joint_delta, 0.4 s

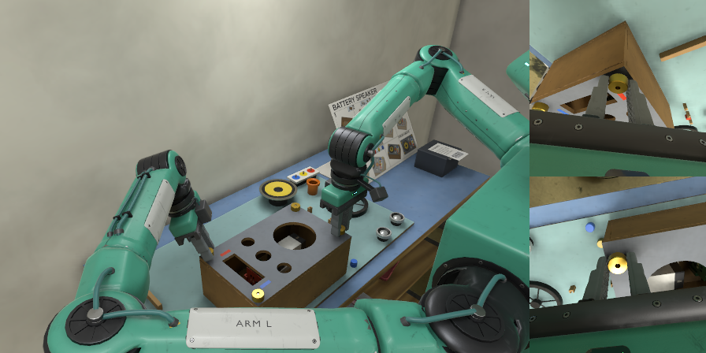R joints 111 20 -102 120 -75 76 -83, 412 -6 149, 0 0 -100, 1 100 0, 23. L joints 98 53 -95 97 115 -89 -87, 562 262 149, -22 -26 -94, 76 -65 0, 23. Torso joints 546. Base. Camera 15 618 716, 62 -59 -51, -69 -72 0

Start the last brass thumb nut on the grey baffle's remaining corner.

R497499498500496498501477 L498501499500499502499477 B500500500
